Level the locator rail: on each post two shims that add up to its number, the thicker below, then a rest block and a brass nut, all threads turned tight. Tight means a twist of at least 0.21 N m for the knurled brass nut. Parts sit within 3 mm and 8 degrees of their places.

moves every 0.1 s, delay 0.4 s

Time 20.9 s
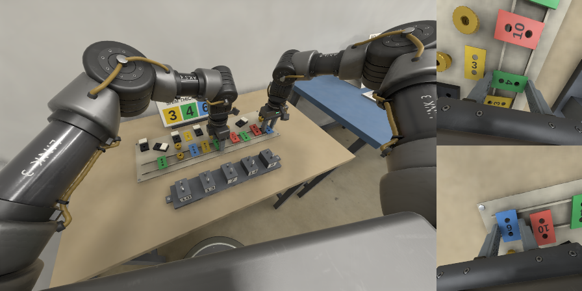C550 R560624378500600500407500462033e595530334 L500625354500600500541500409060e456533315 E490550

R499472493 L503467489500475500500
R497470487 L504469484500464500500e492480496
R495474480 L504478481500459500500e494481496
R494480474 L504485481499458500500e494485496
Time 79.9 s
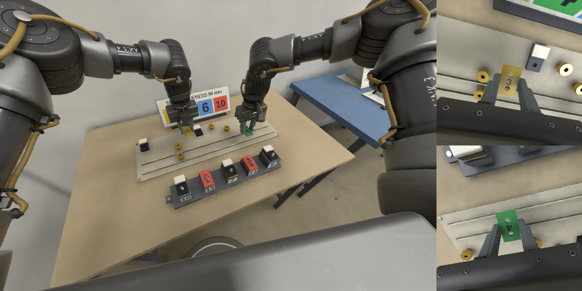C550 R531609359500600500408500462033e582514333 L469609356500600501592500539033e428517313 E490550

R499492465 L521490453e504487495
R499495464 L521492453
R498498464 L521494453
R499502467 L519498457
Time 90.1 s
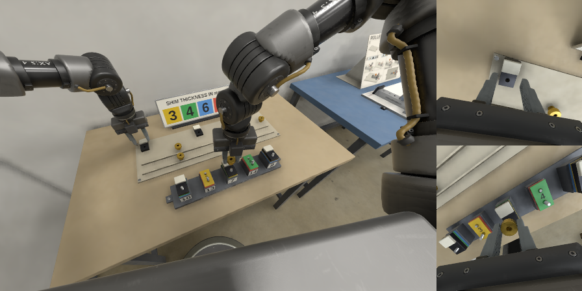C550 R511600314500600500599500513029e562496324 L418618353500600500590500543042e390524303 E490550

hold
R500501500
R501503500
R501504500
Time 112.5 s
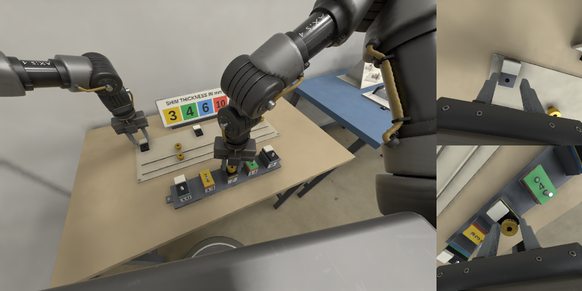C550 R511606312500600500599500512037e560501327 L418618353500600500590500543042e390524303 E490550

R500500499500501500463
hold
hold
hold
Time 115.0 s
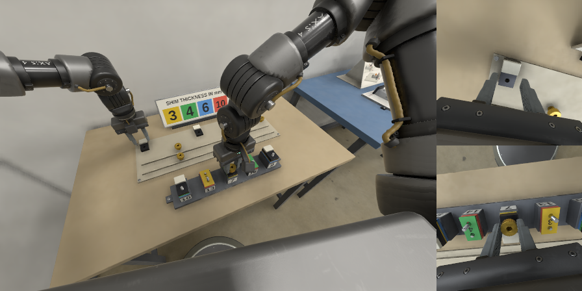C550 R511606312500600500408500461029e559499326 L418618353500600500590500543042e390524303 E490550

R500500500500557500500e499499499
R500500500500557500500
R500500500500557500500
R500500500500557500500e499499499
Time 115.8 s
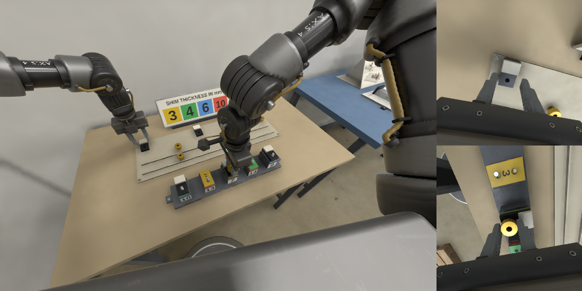C550 R512606312500600500481500598029e559499326 L418618353500600500590500543042e390524303 E490550

hold
hold
R500500500500500500510
R500500500500500500508
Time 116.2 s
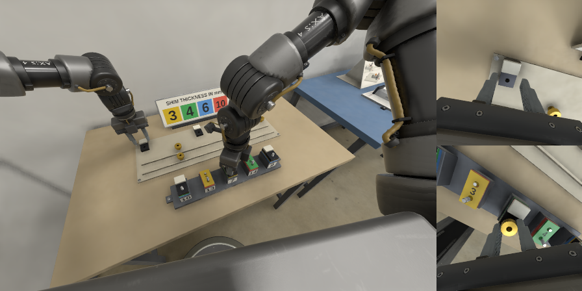C550 R512606312500600500544500590029e559499326 L418618353500600500590500543042e390524303 E490550

hold
hold
R500499500500499500500
R500499500500482500500e499497498
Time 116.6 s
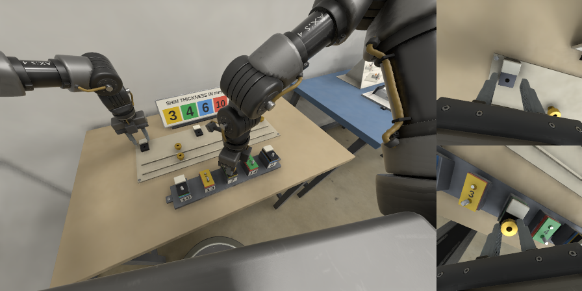C550 R512606312500600500544500590030e559499326 L418618353500600500590500543042e390524303 E490550

R500500500500459500500
R500500499500446500500
R500500500500444500500e500500500
R500500500500443500500
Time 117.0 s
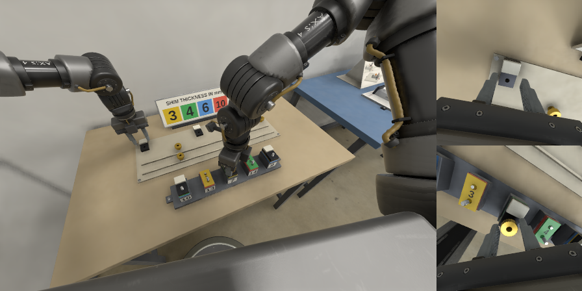C550 R511606312500600500541500591037e559499326 L418618353500600500590500543042e390524303 E490550

R500500500500443500500
R500500500500443500500e500500500
R500500500500443500500
R500500500500443500500
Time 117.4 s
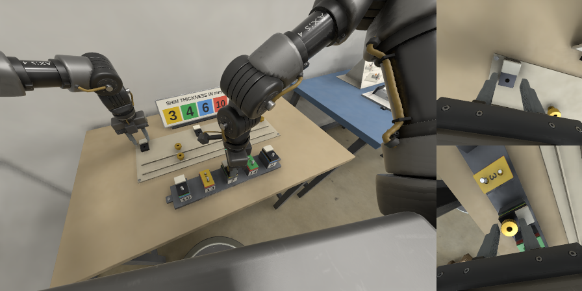C550 R511606312500600500467500594037e559499326 L418618353500600500590500543042e390524303 E490550

R500500500500443500500e500499499
R501500500500443500500
R500499499501444500500
R500499499500444500500e500500501
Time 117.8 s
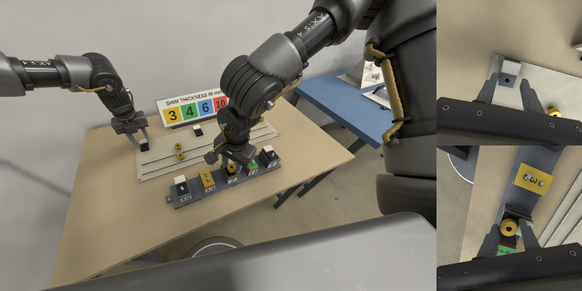C550 R511606312500600500408500538037e559500327 L418618353500600500590500543042e390524303 E490550

R500500500500443500500
R500500500500443500500e501500501
R500500500500443500500
R500500500500444500500e501499500
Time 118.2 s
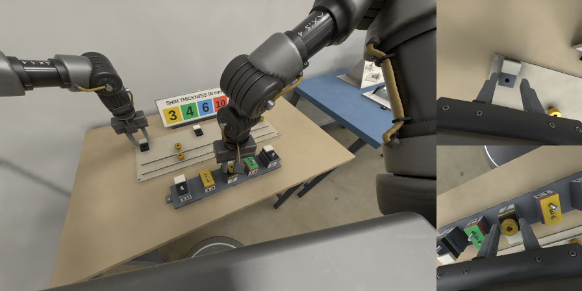C550 R511606312500600500410500457037e559499326 L418618353500600500590500543042e390524303 E490550

R500500500500443500500
R500500500500443500500
R500500500500443500500e501500500
R500500500500443500500
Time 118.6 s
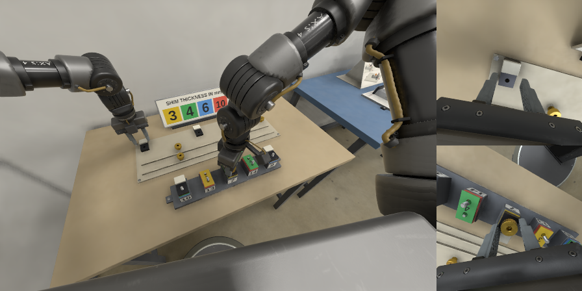C550 R511606312500600500461500408037e559500327 L418618353500600500590500543042e390524303 E490550

R500500499500444500500e500499500
R500500499500443500500
R501500500500443500500
R501500500500443500500e501500500
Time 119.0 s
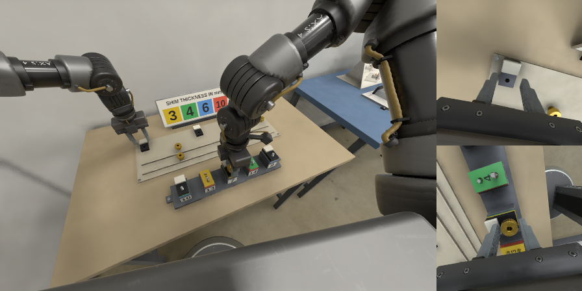C550 R511606312500600500552500415037e559500327 L418618353500600500590500543042e390524303 E490550

R500500500500445500500
R499500500500462500500
hold
R500500500500497500500
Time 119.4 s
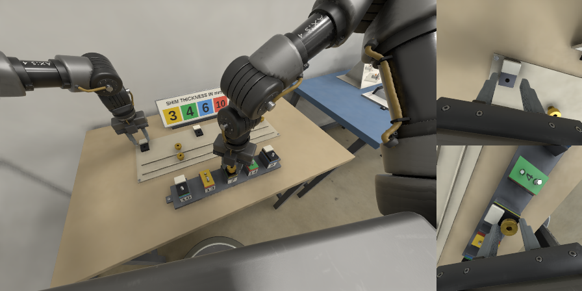C550 R512607312500600500598500481037e560501327 L418618353500600500590500543042e390524303 E490550

hold
hold
R500500500500500499463
hold
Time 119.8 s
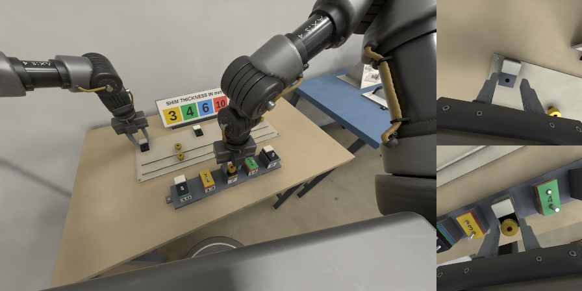C550 R511607312499600500597501525037e560501327 L418618353500600500590500543042e390524303 E490550

hold
hold
R500499500500502500500
R500499500500519500500
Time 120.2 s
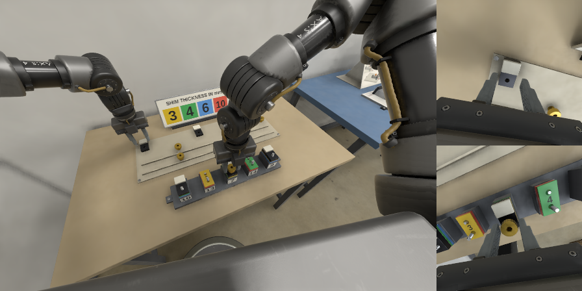C550 R511607312500600500597500526030e559501327 L418618353500600500590500543042e390524303 E490550

R500499500500541500500e501498498
R500499500500553500500
R500499500500556500500e500498499
R500499500500557500500
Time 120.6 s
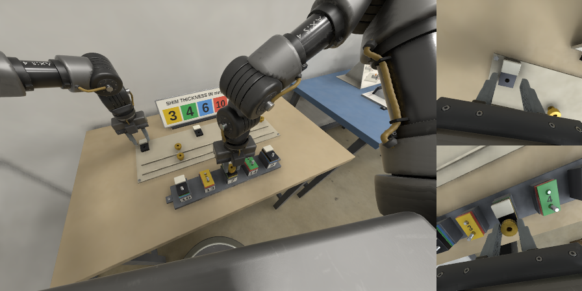C550 R511607312500600500598500522029e560501327 L418618353500600500590500543042e390524303 E490550

R500499500500557500500e500498499
R500499500501557500500
R500499500501557500500
R500499500500557500500e500498499
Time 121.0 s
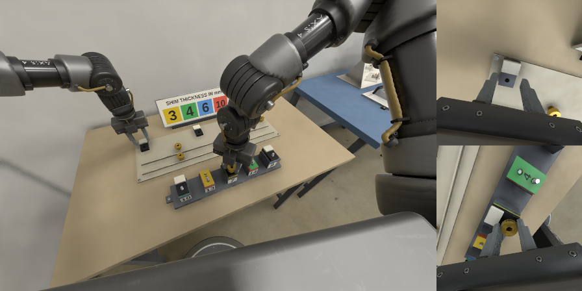C550 R511607312500600500579500439029e560501327 L418618353500600500590500543042e390524303 E490550

R500500500500557500500
R500500500500556500500
R500500500500557500500e500498498
R500500500500557500500
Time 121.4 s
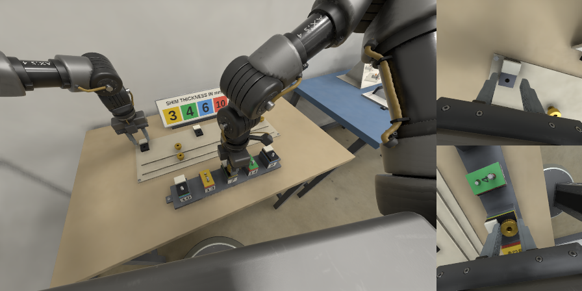C550 R512607312500600500508500400029e559500327 L418618353500600500590500543042e390524303 E490550

R500500500500557500500
R500500500500557500500e499498499
R500499500500556500500
R500499500500557500500
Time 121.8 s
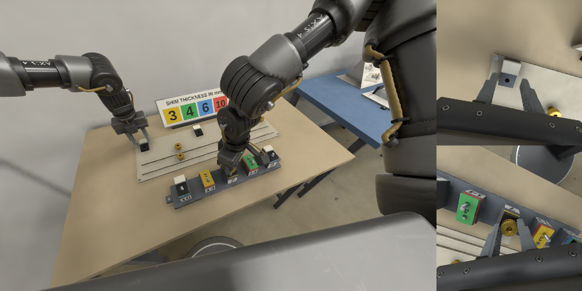C550 R511607312500600500440500420029e559500327 L418618353500600500590500543042e390524303 E490550

R500499500500557500500
R500499500500557500500e498498498
R500499500500557500500
R500499500500557500500
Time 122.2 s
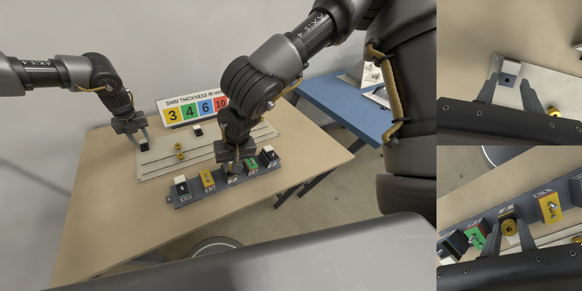C550 R512607312500600500400500501029e560500327 L418618353500600500590500543042e390524303 E490550

R500500500500557500500e499498499
R501500500500557500500
R500500500500484500500
hold
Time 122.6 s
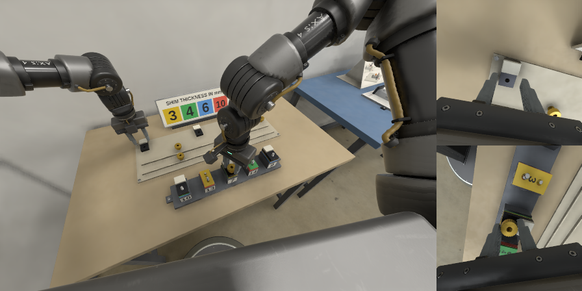C550 R511607312500600500434500575029e559500327 L418618353500600500590500543042e390524303 E490550

hold
hold
hold
R500500500500509500500
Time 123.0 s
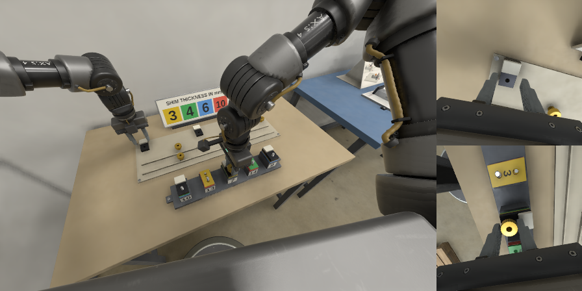C550 R511607312500600500442500582030e560500327 L418618353500600500590500543042e390524303 E490550

R500500500500519500500
R500500500500524500500
R500500500500523500500
R500500500500517500500
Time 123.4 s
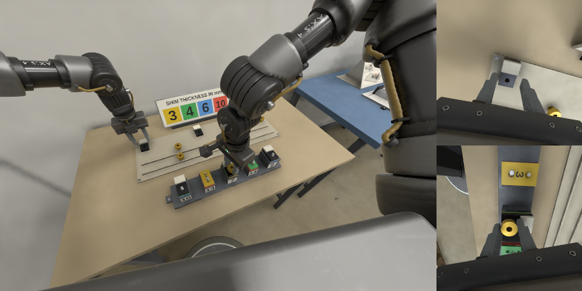C550 R511607312500600500442500581029e559500327 L418618353500600500590500543042e390524303 E490550

R500500500500511500500
R500500500500508500500
R500500500500507500500e499497498
R500500500500507500500
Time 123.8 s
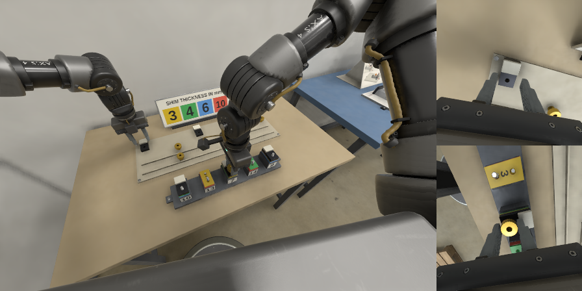C550 R511607312500600500469500595029e560500327 L418618353500600500590500543042e390524303 E490550

R500500500500508500500
hold
R500500500500498500500
hold
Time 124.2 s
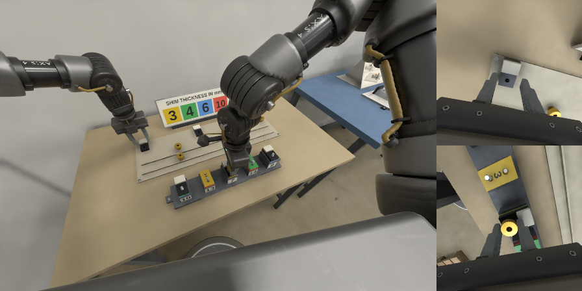C550 R511607312500600500479500598029e559500327 L418618353500600500590500543042e390524303 E490550

hold
hold
hold
R500500500500521500500
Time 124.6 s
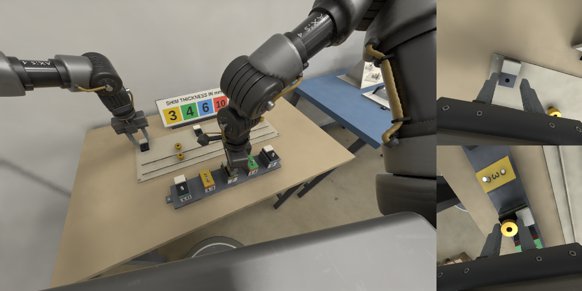C550 R511607312500600500480500598029e559500327 L418618353500600500590500543042e390524303 E490550

R500500500500543500500
R501500500500550500500e500498499
R501500500500541500500
R500500500500524500500
R500500500500510500500
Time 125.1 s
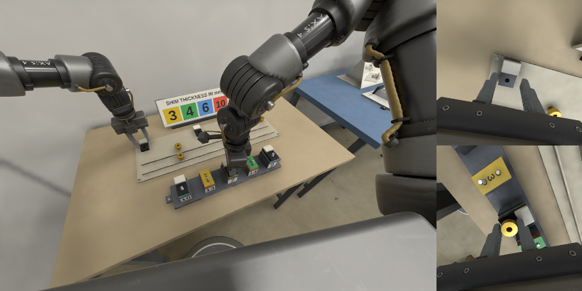C550 R511607312500600500510500600030e560500327 L418618353500600500590500543042e390524303 E490550

hold
hold
R500500500500501500513
hold
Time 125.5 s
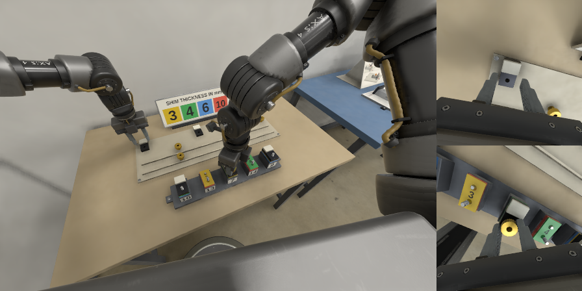C550 R511607312500600500547500588029e559500326 L418618353500600500590500543042e390524303 E490550

hold
hold
R500494500500499500500
R499483501500498500500
R494479510500489500500
